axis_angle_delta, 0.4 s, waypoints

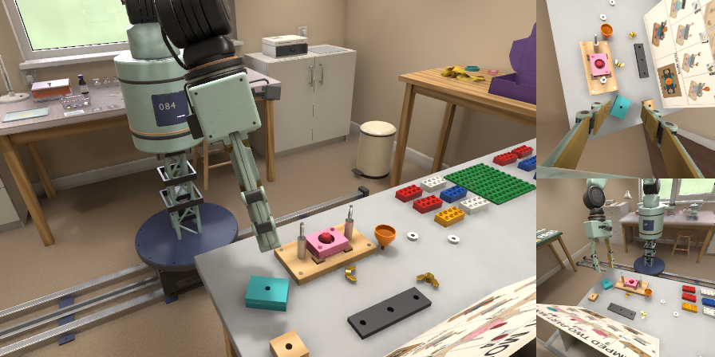R 976 -46 150, 31 12 -94, 90 -34 25, 76. Camera 1393 -244 500, -78 39 -49, 46 89 -3

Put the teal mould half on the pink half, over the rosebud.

position: 0.6 -2.6 -6.8; rotation: 0.61 0.42 -0.67 20.0
